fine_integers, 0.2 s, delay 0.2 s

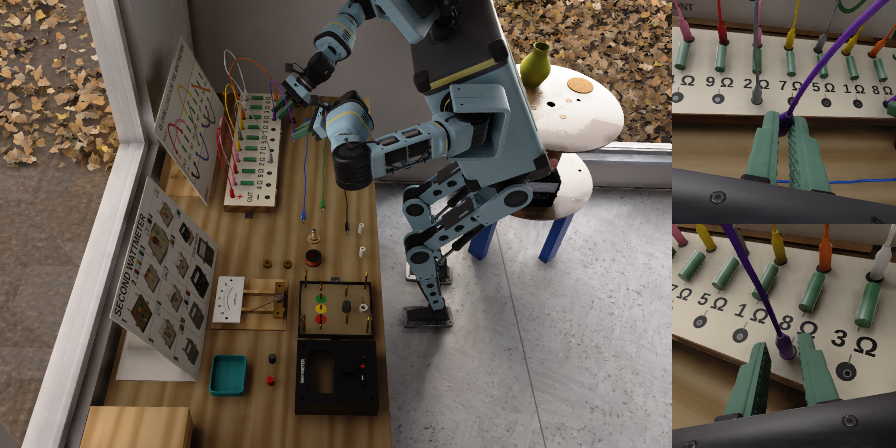R 594 -132 54, 67 42 -62, 53 -85 0, 24. L 523 63 133, 76 -14 -63, -19 -98 0, 10. Base. Camera 458 1596 1420, -3 -67 -74, -100 0 4
59434,-13226,5425,-25262,-7234,-12283,2420,52272,6319,13256,27538,-2634,13148,1018,0,0,0

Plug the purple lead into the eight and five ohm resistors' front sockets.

55068,-18251,10980,-25789,-6278,-12549,2419,53275,4311,14333,27758,-1971,13259,28,-2,-1,-1
